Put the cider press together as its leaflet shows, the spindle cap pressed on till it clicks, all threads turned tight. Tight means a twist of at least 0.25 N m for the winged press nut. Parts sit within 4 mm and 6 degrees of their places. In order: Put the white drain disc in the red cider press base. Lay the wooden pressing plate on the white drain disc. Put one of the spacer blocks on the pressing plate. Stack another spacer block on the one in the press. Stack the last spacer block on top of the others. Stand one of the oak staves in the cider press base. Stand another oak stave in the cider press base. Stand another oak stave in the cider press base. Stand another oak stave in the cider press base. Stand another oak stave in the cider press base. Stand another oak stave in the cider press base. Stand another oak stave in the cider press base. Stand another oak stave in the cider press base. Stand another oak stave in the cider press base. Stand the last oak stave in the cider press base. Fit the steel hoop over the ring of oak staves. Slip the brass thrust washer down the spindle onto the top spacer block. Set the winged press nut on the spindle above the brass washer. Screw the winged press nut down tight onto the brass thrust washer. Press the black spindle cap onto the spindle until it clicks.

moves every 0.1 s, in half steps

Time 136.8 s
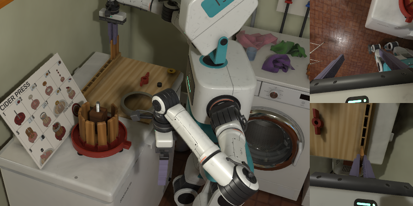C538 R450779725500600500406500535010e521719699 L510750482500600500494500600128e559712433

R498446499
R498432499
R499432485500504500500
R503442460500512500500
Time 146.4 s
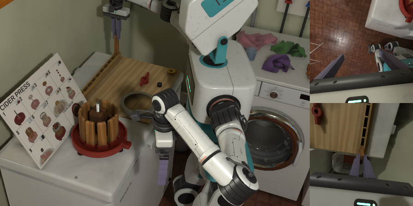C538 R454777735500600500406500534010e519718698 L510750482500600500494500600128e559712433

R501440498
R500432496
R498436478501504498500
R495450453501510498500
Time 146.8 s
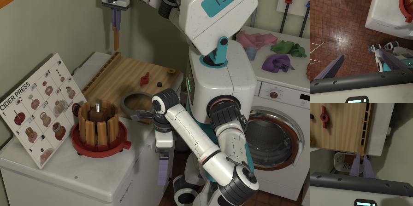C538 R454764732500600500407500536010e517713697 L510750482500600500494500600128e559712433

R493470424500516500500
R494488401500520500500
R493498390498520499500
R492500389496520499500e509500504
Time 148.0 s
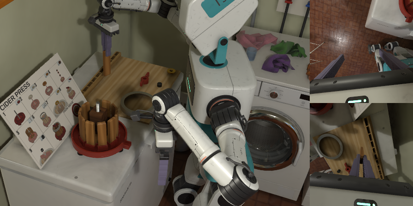C538 R448761663500600501434499575010e515712695 L510750482500600500494500600128e559712433

R491498391498520499500
R491498391498520499500
R492498389498522499500
R491498391499522502500
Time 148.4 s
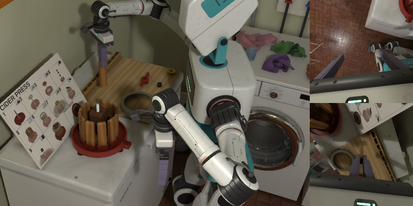C538 R446760639500600500447500585010e505709686 L510750482500600500494500600128e559712433

R491500391499522502500
R491500391500522500500
R491498391498522499500e451482432
R491498391497520501500e458484432
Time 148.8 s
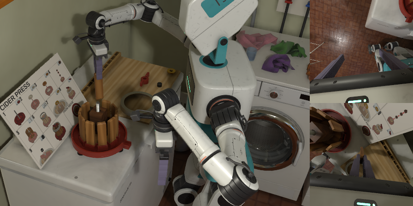C538 R444760616501600500461500592010e494706673 L510750482500600500494500600128e559712433

R494500395499518502500e463486430
R496504400499516502500
R500506408499512502500
R505512416500508500500
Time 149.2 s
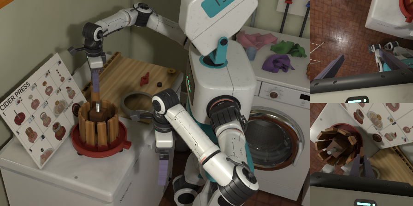C538 R444761594500600500471500596010e486704657 L510750482500600500494500600128e559712433

R505520442
R503524469
R502516490497500501500
hold
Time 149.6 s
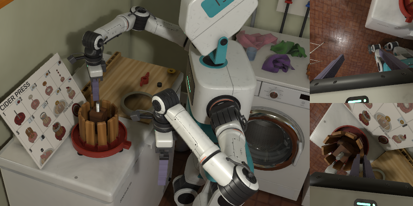C538 R445765588500600500472500596010e484705651 L510750482500600500494500600128e559712433

R500500500
hold
R500502500
R500510500
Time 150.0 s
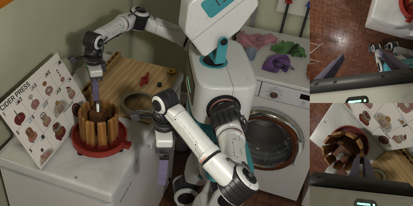C538 R445765588500600500472500596010e484705652 L510750482500600500494500600128e559712433

R502520501
R502524501
R500524500
R498526499
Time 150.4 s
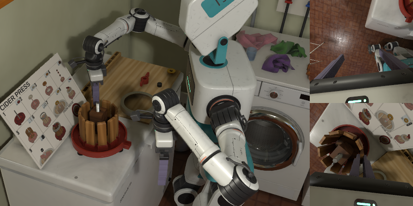C538 R445771588500600500472500596010e484708652 L510750482500600500494500600128e559712433

R500526500
R500516500
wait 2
R500500500500500500521
hold
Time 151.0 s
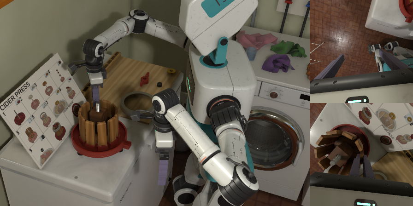C538 R445773588500600500472500596010e483709652 L510750482500600500494500600128e559712433

hold
hold
hold
hold
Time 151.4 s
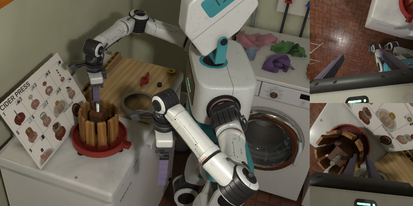C538 R445773588500600500472500596031e483709652 L510750482500600500494500600128e559712433

R500496500
R500478500
R500458500
R504442501500502500500
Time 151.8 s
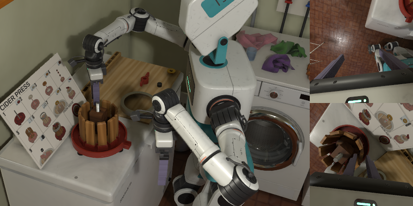C538 R445767588500600500472500596031e484707652 L510750482500600500494500600128e559712433

R510438508500506500500
R532454523500514500500
R553478540500524500500
R564498551501534498500
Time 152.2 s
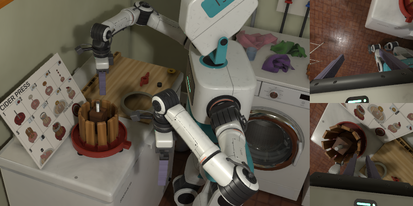C538 R453759594499600500486500599031e487703658 L510750482500600500494500600128e559712433

R567514554501536498500e535494570
R561542547501536498500e531510564
R551568539501536498500e523526552
R540588530501534498500
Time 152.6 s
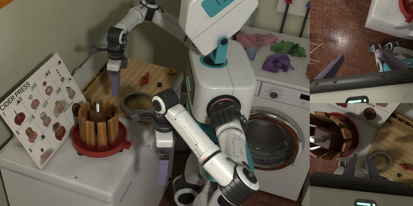C538 R465770604499600500513500599031e494705672 L510750482500600500494500600128e559712433

R533596526501530498500
R535594526501526498500
R540586530498520499500
R546574535498514499500
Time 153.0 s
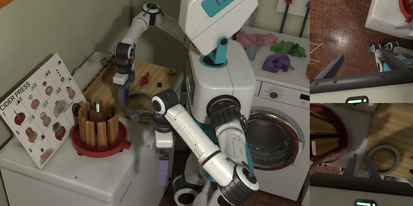C538 R473789610500600500531500595031e497714680 L510750482500600500494500600128e559712433

R548562538500510500500
R540544530
R530526522500502500500
R515512510
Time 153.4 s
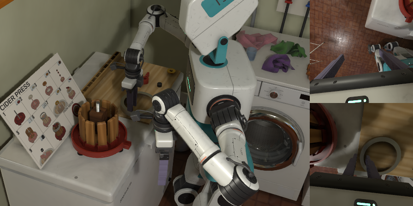C538 R481798616500600500534500594031e503719687 L510750482500600500494500600128e559712433

R505504504
hold
hold
R500516500501500498503
R500532500e495506496
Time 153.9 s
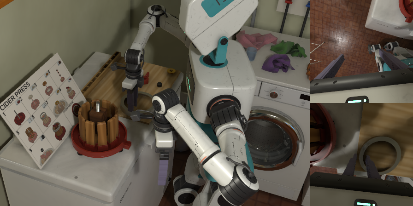C538 R481799616500600500534500594031e503720687 L510750482500600500494500600128e559712433

R500536500
R498528499
R500516500
hold
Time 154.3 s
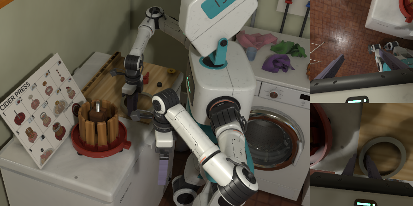C538 R481805616501600500534500594034e503722686 L510750482500600500494500600128e559712434

hold
hold
R500500500500500500465
hold
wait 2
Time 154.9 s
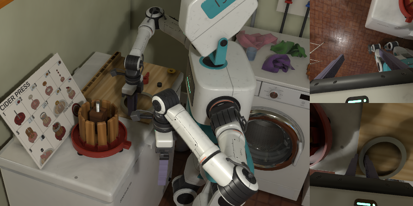C538 R481806616501600500534500594016e503722686 L510750482500600500494500600128e559712434

hold
hold
R500488500
R500468500
R498440499
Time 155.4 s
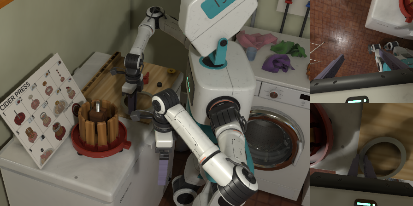C538 R481803616501600499534501594016e503721687 L510750482500600500494500600128e559712434

R498414499502500501500
R495400492
R491396484
R484400475e482450469
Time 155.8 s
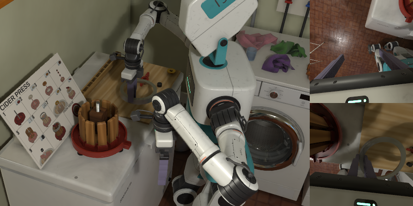C538 R480783614500600499535501594016e504713686 L510750482500600500494500600128e559712434

R478404463e475446458
R473410453
R469412447
R466418444
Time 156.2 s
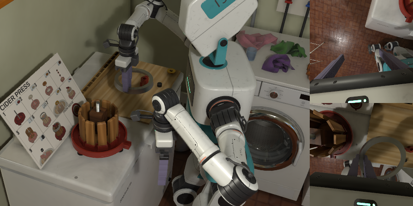C538 R474763605500600500534500594016e498702676 L510750482500600500494500600128e559712434

R464424439
R459438430
R451456421
R447476415
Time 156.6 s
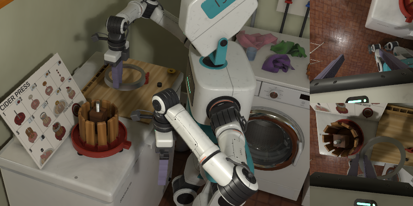C538 R465750590501600500534500594016e491695659 L510750482500600500494500600128e559712434

R446490412502500501500
R445498410
R445500410
R446506412
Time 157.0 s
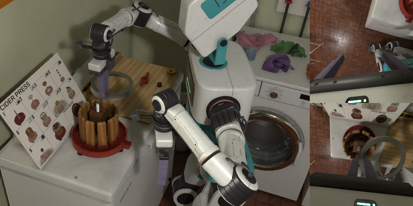C538 R454748570502600500534499594016e485695636 L510750482500600500494500600128e559712434

R450516418
R457530434
R469548453
R479552472
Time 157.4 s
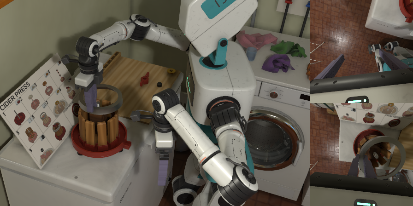C538 R445755555501600500534500594016e484699618 L510750482500600500494500600128e559712434

R487544484
R492526493
R499510497
hold
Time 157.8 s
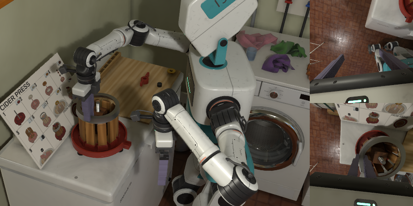C538 R443761553500600500534500594016e484703615 L510750482500600500494500600128e559712434

R501498503
R499498502503500499500
hold
R502498501
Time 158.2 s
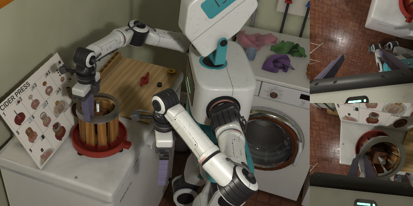C538 R443761553501600500534500594016e484703615 L510750482500600500494500600128e559712434

hold
hold
R503496503
hold
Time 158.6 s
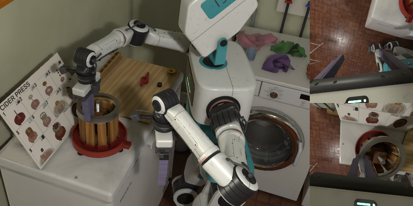C538 R443761553501600500534500594016e484703615 L510750482500600500494500600128e559712434

R502498501503500499500
R500498500
hold
R501498503
